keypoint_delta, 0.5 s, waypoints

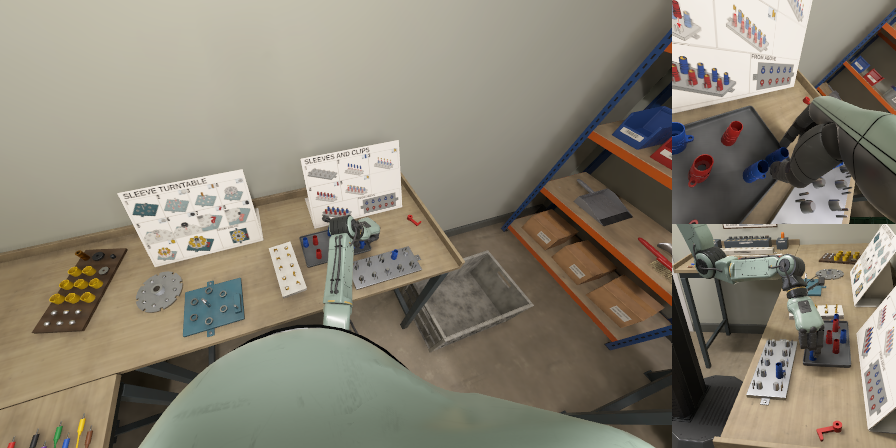R 105 838 569, 3 100 3, 74 -4 67, 14, tips 19 33 149, 20 80 150, 8 52 90, -13 49 80. Base. Head -17 52. Camera 884, 0 79 62, 100 0 0

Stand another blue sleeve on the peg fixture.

R500500500509499508491500491t500509500i501490500m500500500r500500500 B500500500
